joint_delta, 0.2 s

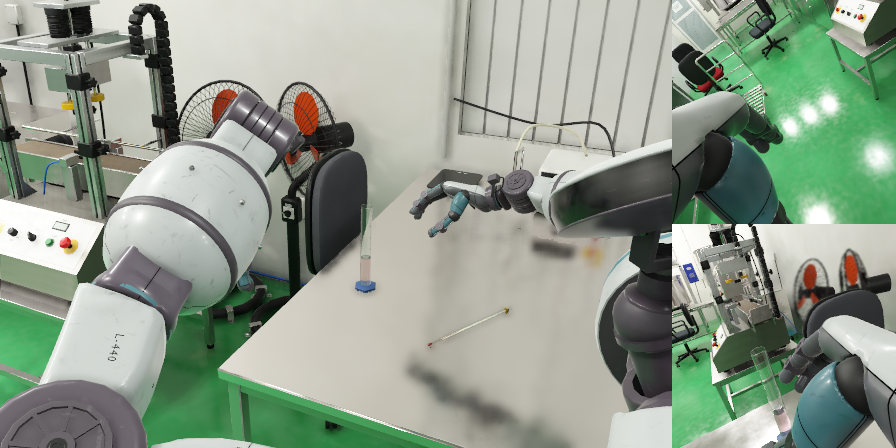R joints -17 78 39 74 135 -27 -4, 646 -850 247, 60 48 -64, 73 -66 19, 71, tips 22 12 153, 30 104 155, 6 103 155. L joints 128 28 -75 106 69 -98 74, 711 -28 498, 0 0 -100, -100 0 0, 119, tips 22 14 152, 30 -130 154, 6 -130 154. Torso joints 441. Camera 168 636 957, 40 -81 -42, -90 -44 -1

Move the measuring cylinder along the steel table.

R581506398471582541461501t500500500i500500500 L501500501500501499500500
